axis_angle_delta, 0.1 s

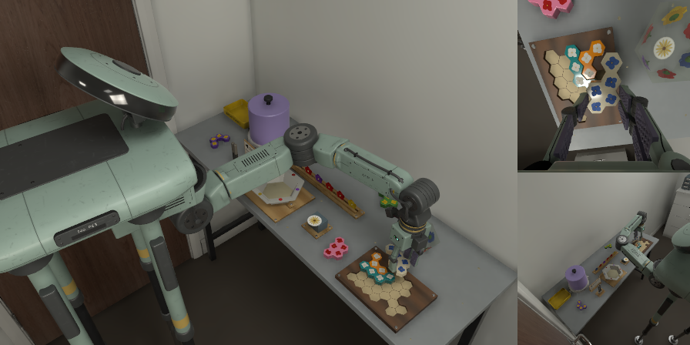R 670 -365 84, -1 0 -100, 100 -5 -1, 49. Base. Camera -10 -869 1131, 34 65 -67, 86 -50 -5

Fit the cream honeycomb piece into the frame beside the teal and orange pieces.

position: -0.7 -2.7 -1.8; rotation: 0.01 -0.04 1.00 6.5; gripper: 3.7
base: 0.0 0.0 0.0
